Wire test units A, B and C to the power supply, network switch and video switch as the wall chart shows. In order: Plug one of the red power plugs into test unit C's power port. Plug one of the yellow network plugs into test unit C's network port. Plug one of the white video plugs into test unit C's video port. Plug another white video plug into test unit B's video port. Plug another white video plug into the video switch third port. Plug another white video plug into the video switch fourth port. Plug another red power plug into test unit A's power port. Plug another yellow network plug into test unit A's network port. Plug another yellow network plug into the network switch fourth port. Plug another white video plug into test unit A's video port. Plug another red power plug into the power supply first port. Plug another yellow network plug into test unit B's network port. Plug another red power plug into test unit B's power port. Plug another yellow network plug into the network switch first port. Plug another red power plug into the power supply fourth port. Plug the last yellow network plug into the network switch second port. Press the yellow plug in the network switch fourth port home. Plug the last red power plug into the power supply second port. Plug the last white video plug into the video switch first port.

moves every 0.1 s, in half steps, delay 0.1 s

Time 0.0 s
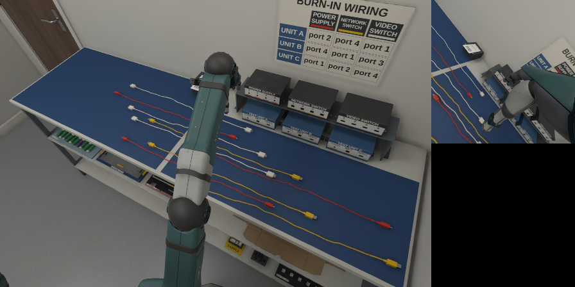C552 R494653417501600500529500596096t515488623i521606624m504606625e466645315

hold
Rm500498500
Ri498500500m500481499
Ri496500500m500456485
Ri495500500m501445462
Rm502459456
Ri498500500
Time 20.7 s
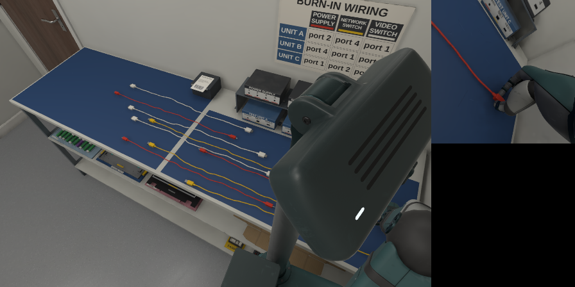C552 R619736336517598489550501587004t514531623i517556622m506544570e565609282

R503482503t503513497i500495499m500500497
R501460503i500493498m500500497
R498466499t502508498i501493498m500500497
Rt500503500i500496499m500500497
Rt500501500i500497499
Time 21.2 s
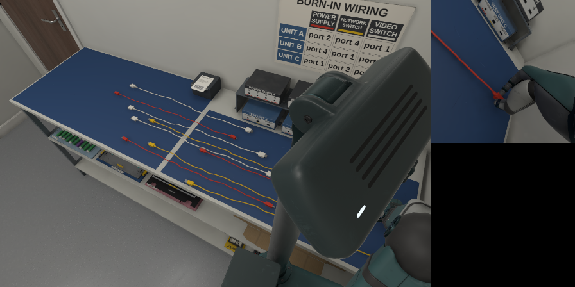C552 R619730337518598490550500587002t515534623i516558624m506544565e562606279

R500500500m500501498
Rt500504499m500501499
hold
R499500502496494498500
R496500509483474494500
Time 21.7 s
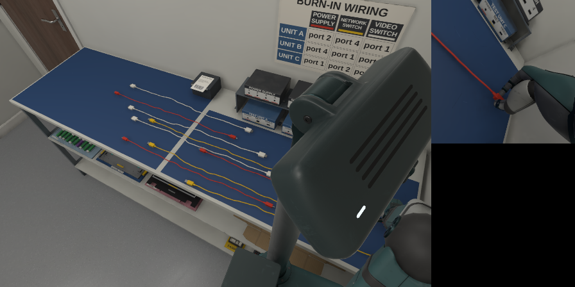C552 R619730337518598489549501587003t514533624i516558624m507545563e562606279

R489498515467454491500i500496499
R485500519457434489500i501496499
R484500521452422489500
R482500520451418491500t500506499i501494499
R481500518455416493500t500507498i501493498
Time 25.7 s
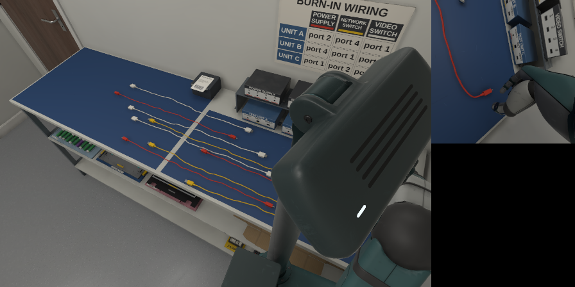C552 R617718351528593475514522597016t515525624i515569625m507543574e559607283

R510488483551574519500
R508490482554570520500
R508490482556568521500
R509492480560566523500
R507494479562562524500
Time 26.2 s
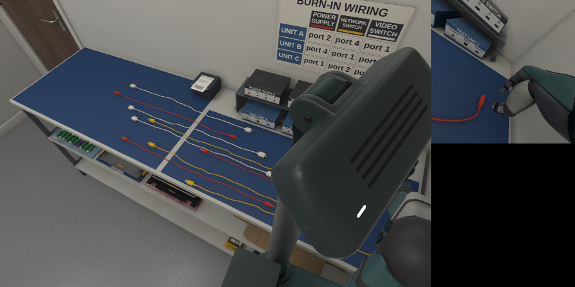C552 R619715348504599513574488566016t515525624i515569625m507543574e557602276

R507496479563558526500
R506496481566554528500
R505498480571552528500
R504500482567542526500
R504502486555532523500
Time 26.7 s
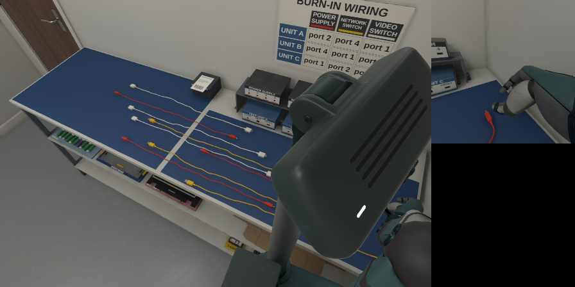C552 R620712345503573568599488508016t515525624i515569625m507543574e559603275

R502502490536520517500
R500502496516508507500
R501500498
hold
hold
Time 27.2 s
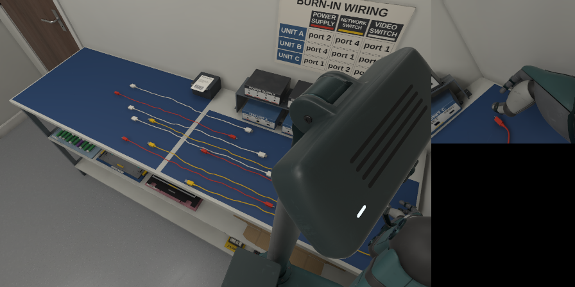C552 R621712344509551585599500490016t515525624i515569625m507543574e563606278

hold
B499500500
B492500497
B480500493
B466500488
B455501483
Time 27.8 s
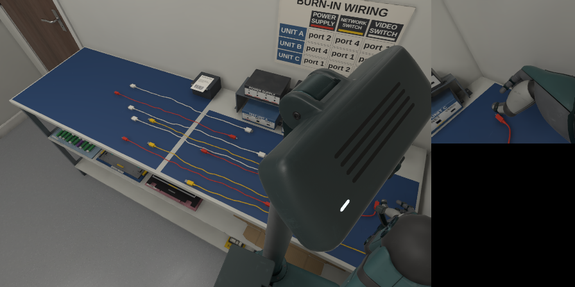C552 R617712345510551585599500489016t515525624i515569625m507543574e560606279

B446501480
B442501480
B441501479
R501500498500500500500 B445501480
B452501483
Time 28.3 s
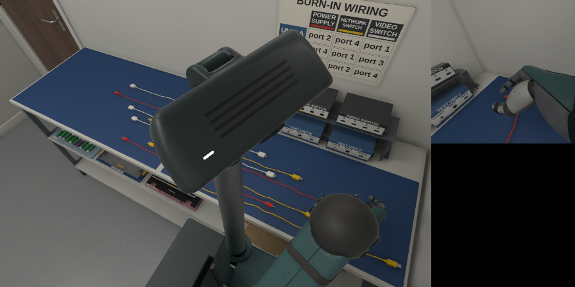C552 R595712351517551584598500480016t515525624i515569625m507543574e531606290

R502500501 B462501487
B475500491
R503500499 B489500497
hold
hold
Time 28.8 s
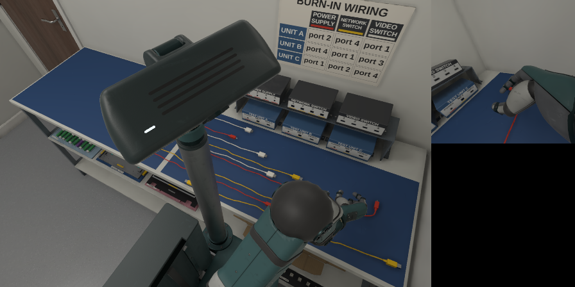C552 R587712353519551584597500477016t515525624i515569625m507543574e521606295

hold
hold
R525520483500506500500
R555544466500512500500
R579562452500516500500
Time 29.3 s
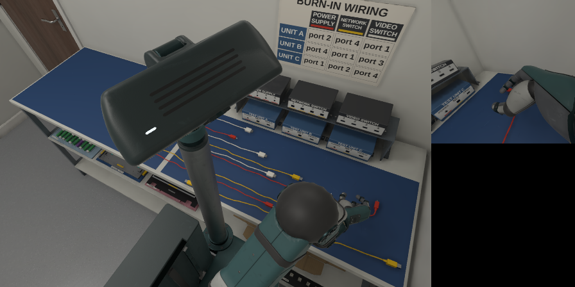C552 R591715351522551583597500474016t515525624i515569625m507543574e524607295

R587570443500520500500
R577562447500516500500
R558546458500512500500
R534524474500508500500
hold
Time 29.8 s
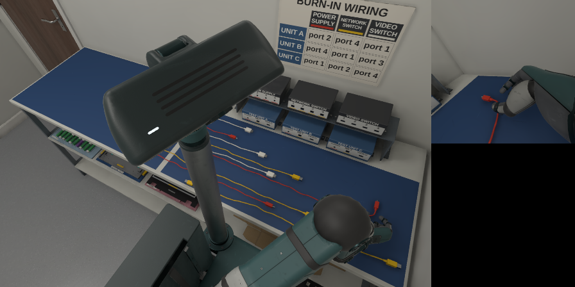C552 R610730339533551579592501462016t515525624i515569625m507543574e540621295

R502500495
hold
hold
hold
R515504524500496500500
R530512549500494500500
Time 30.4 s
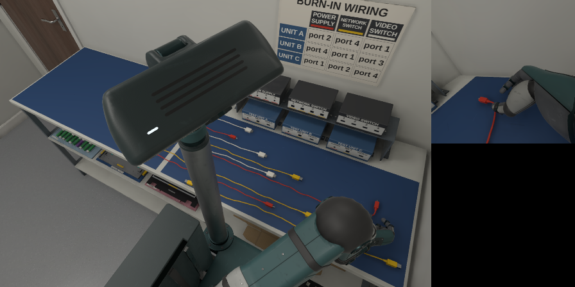C552 R612731340533551579592500462016t515525624i515569625m507543574e542623296

R533518557500494500500
R530520551500494500500
R519522535
R510524518500498500500
R502516505
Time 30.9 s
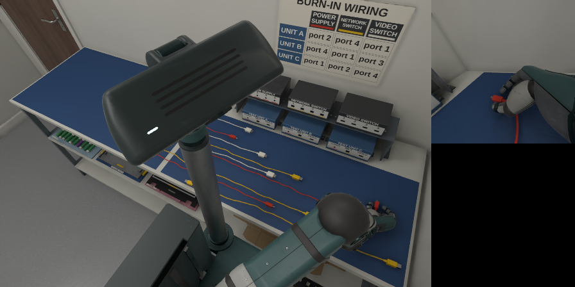C552 R619736352529551581594500466016t516525624i516568625m507543574e545631301

hold
hold
Rt498504500i499496500
hold
Rt499504500
Rt499505500i500494500
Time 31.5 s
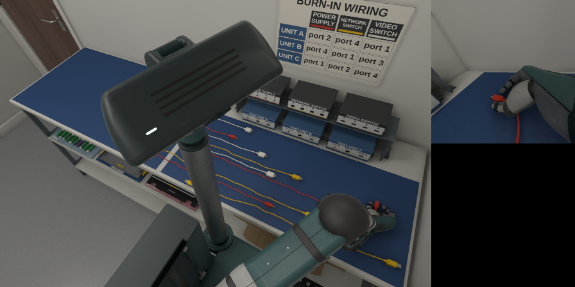C552 R619736352529551581594500466013t516527624i516567626m507543574e546632301

hold
Rt499504500i500493500
Rt499505500i500491499
Rt499505500i500490499
Rt499505500i501489499
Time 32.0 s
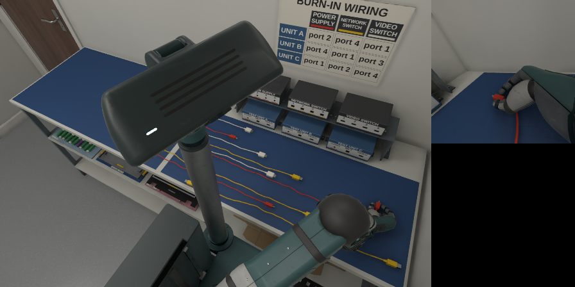C552 R619736352530551581594500466006t516533625i516564627m507543574e546632301

Rt499506500i501489499
Rt499502499i501491498
Rt499508497i501487495m500500499
Rt500513495i503481493m500500497
Rt500519493i503479491
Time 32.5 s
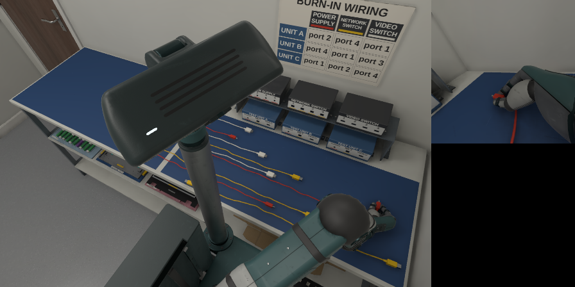C552 R619736352530551581594500466002t517535625i516559628m507544574e546632301

Rm500500497
Rt500517494m500500497
R499492502m500500497
R499464502m500500497
R510428502501502503500t501514495i503482493m500500497
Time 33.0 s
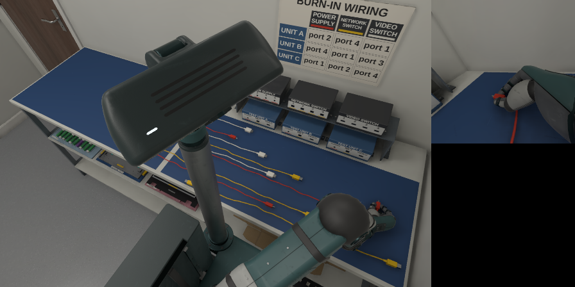C552 R619736352529551581594500466000t516536624i516559627m507544569e545631301

R529406504503504508500t501509497i502487496m500500497
R539408507504506511500t501508498i502489497m500500497
R534424507504506511500t501510497m500500497
R523450504504504506500t501512496i502487495m500501498
R511478500t501510497i501490497m500501498
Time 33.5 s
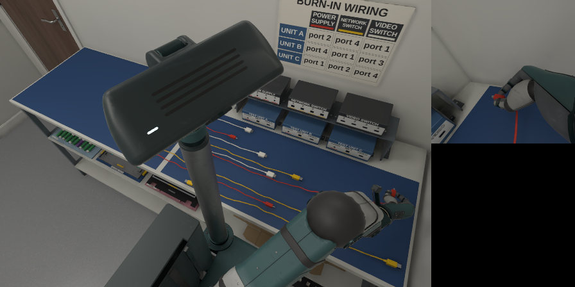C552 R626714354529551581592508462002t515535625i516558627m507544565e537618296

hold
R500500500500500500500
hold
hold
hold
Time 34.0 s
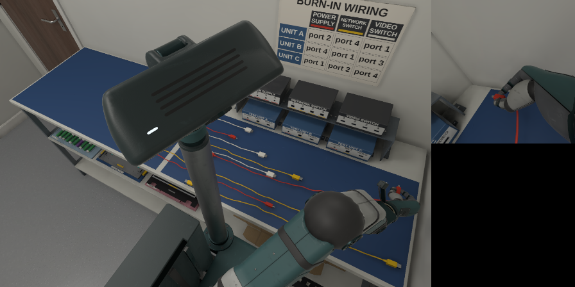C552 R627712354529551581592509462002t515535624i515559627m507545563e536617295

hold
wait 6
B498500500
B491500500
B481500500
B471500500
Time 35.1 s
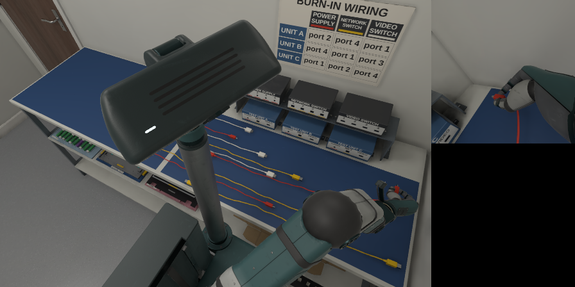C552 R625712355529551581592509462002t515535624i515559627m507545563e535617296

B462500501
B454500501
B447500501
B442500501
B438500501
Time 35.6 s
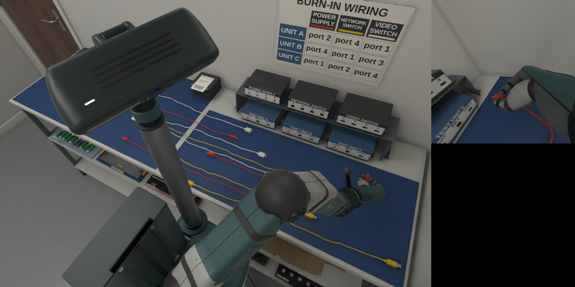C552 R604712369529551581592509462002t515535624i515559627m507545563e516617307

B434500501
B432500501
B433500501
B435500501
B437500501
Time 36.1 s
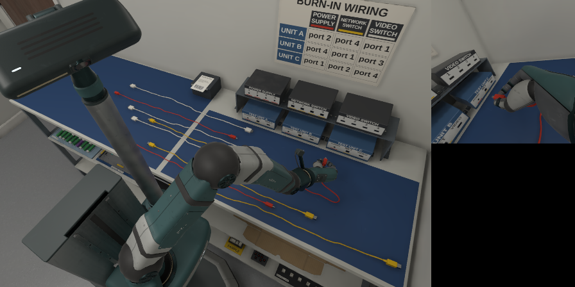C552 R570712390528551581592509462002t515535624i515559627m507545563e479617330

B441500501
B447500501
B455500501
B463500501
Rt503509497 B471500500
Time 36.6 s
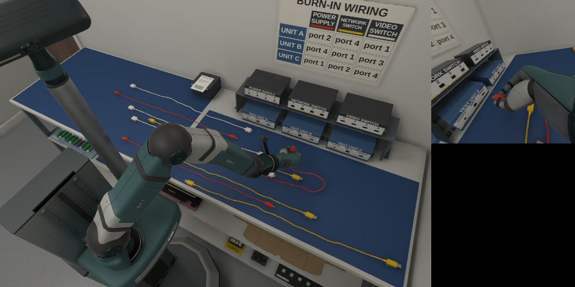C552 R546712404528551581592509463002t515535624i515559627m507545563e455617344

B481500500
B491500500
hold
hold
hold
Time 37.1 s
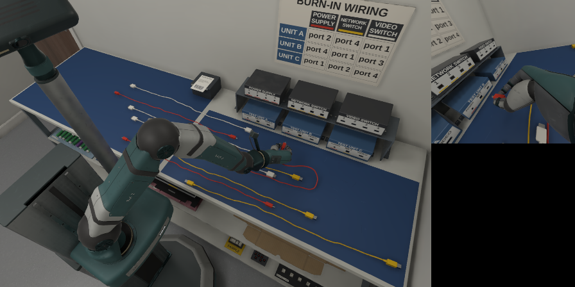C552 R542712407528551582592509463002t517536624i515559627m507545563e451617347

hold
Rt500509498
hold
hold
hold
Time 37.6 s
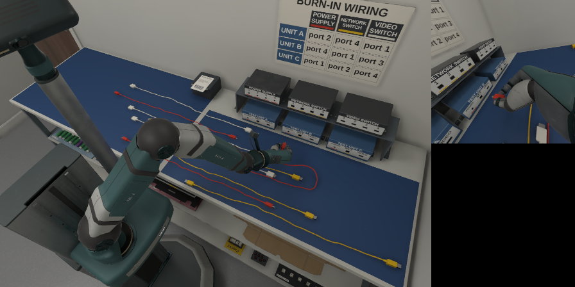C552 R541712407528551582592509463002t516536625i515559627m507545563e451617347

R529504498500502500500
R563508498499504497500
R592514496497506497500
R611516493498506495500t501511497i502487496
R620516493498508495500t501512496i502485495
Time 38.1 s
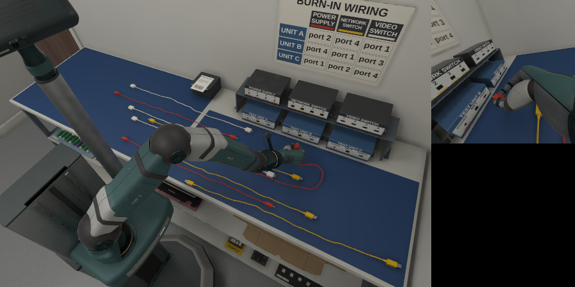C552 R557714407532551580591507460002t516536625i515559627m507545563e457623348

R622518492498508495500t501514495i503484494
R621526489498506495500t501516494i503482493
R612536490498506495500t502517494i504481493
R579556496t502518493i504480492
R541570506
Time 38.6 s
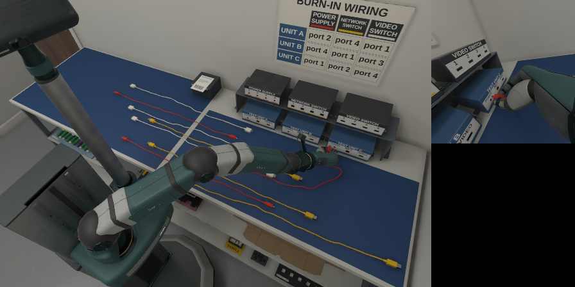C552 R588722406537551577589502455001t516536624i517558627m507545563e471648349

R523554517501500498500
R520528524501498498500
R512510517
Rt504514495i499483493
Rt505512496i499484494
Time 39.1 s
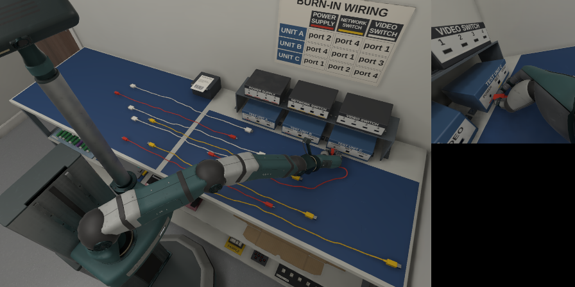C552 R593732411537551578590502456000t515537624i519558627m507545563e475667351

Rt505508498i499490496
Ri501490497
R505502498507506510500t502509497
R510504498512510521500t500510497
R508504501510508518500
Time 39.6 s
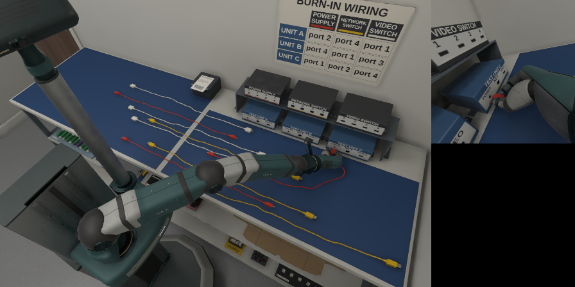C552 R594732411537550578588508454002t518535624i516559626m507545563e475668351

hold
R501498503
R503498503
R505500504
R504500506i501489496
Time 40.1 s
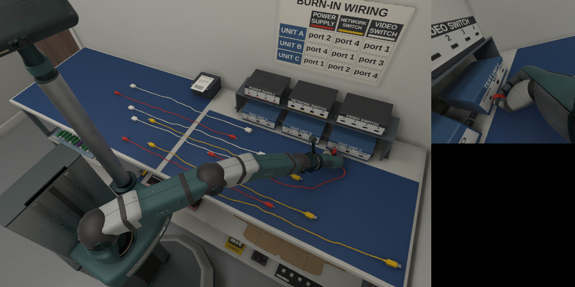C552 R595732412536550579586514452001t517536624i516559627m507545563e475671351

Rt502511497i502487496
Rt502513496i502485495
Rt502515495i503484495
Rt501517494i503483494
Rt501519493i503481493
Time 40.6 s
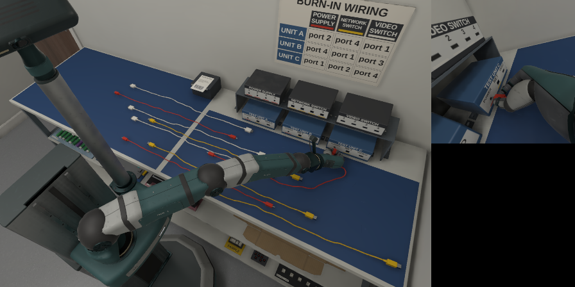C552 R596732412536550579587514452001t517536624i516558626m507545563e475672351

R499500502t500517494i503480492
R498500499
R498498499t501517494
R499498497t500512496i502486495
R498498495t500508498i502490497
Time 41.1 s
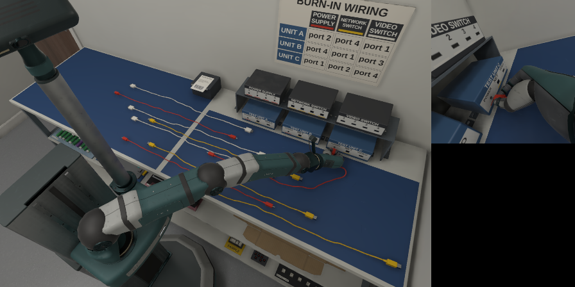C552 R595732412536550579587514452000t516536624i516557626m507545563e475672351

R496498494
R496500494
R496500494
hold
R498498499502500501500
